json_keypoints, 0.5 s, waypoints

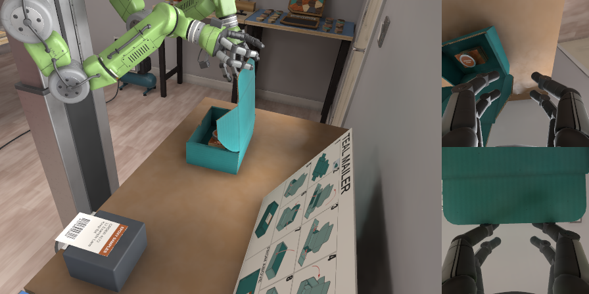R 536 14 315, 97 4 -22, -4 100 1, 54, tips 19 -34 147, 18 36 147, -18 35 147, -18 -35 146. L 461 176 190, 35 -8 -94, 23 97 0, 53, tips 19 34 146, 18 -35 147, -18 -35 146, -18 35 147. Base. Camera 708 -793 593, -23 78 -58, 94 33 6
{"right": {"points": [419.1, 9.0, 341.8, 537.6, -23.2, 314.9, 534.5, 51.0, 315.3], "thumb": [18.6, -34.2, 146.9], "index": [18.4, 36.1, 146.7], "middle": [-18.4, 35.1, 146.9], "ring": [-18.4, -35.2, 146.3]}, "left": {"points": [419.5, 185.8, 302.2, 469.6, 212.0, 190.2, 452.4, 140.7, 189.8], "thumb": [18.6, 34.3, 146.1], "index": [18.4, -35.1, 146.9], "middle": [-18.4, -35.1, 146.4], "ring": [-18.4, 35.2, 146.5]}, "base": [0.0, 0.0, 0.000]}

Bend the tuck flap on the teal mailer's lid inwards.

{"right": {"points": [373.2, 5.3, 272.6, 494.2, -25.8, 284.7, 490.6, 48.2, 284.2], "thumb": [19.0, -35.0, 147.1], "index": [18.4, 34.1, 146.7], "middle": [-18.4, 34.8, 146.8], "ring": [-18.4, -34.6, 146.1]}, "left": {"points": [421.4, 185.4, 301.7, 471.3, 211.8, 189.6, 454.1, 140.3, 189.2], "thumb": [18.6, 33.9, 146.2], "index": [18.4, -35.4, 146.9], "middle": [-18.4, -34.6, 146.3], "ring": [-18.4, 34.9, 146.5]}, "base": [-0.1, -0.1, 0.000]}
